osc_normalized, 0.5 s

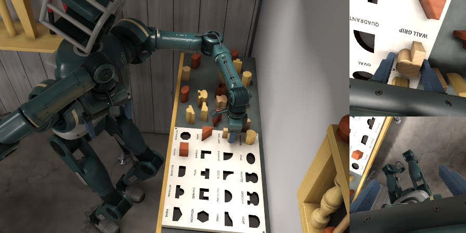R 290 -218 367, 0 0 -100, -35 -94 0, 110. L 531 178 58, -1 0 -100, -43 90 0, 48. Base. Camera 783 -690 1124, -34 58 -74, 86 51 1

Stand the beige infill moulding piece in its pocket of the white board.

[0.000, 0.000, 0.000, 0.000, 0.000, 0.000, -1.00, -0.037, 0.108, 0.365, -0.001, 0.000, 0.119, 0.13, 0.000, 0.000, 0.000]
